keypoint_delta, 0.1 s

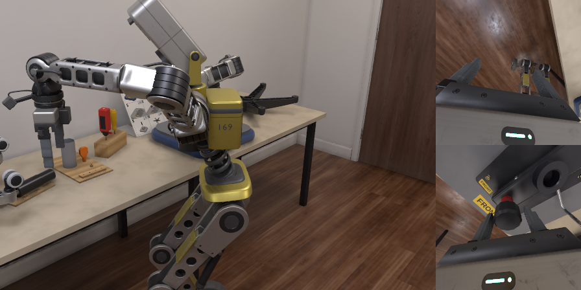R 5 703 2154, 11 99 6, -45 0 89, 64. L -387 442 1011, 0 100 0, -10 0 99, 110. Base. Camera 1528, 1 38 93, 100 -2 0

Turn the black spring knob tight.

R511499505479502490479502490 L500500500 B500500500
